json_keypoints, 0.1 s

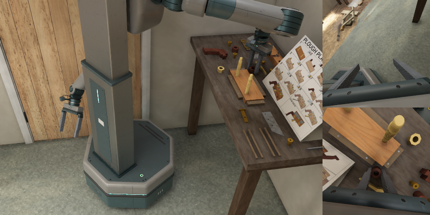R 534 -399 823, 0 0 -100, 9 100 0, 36. L -256 251 392, -56 -31 -77, -17 95 -26, 128. Base. Camera -848 -1064 1845, 53 51 -67, 71 -70 3
{"right": {"points": [534.2, -398.8, 942.9, 531.3, -426.9, 822.9, 536.1, -371.2, 822.8]}, "left": {"points": [-189.2, 288.4, 484.3, -268.7, 321.8, 372.8, -243.4, 181.0, 410.8]}, "base": [0.0, 0.0, 0.000]}

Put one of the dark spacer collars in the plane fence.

{"right": {"points": [532.6, -398.5, 962.9, 531.3, -408.9, 842.9, 533.1, -388.7, 842.9]}, "left": {"points": [-189.3, 288.7, 484.1, -268.7, 321.9, 372.5, -243.4, 181.2, 410.7]}, "base": [0.0, 0.1, 0.000]}
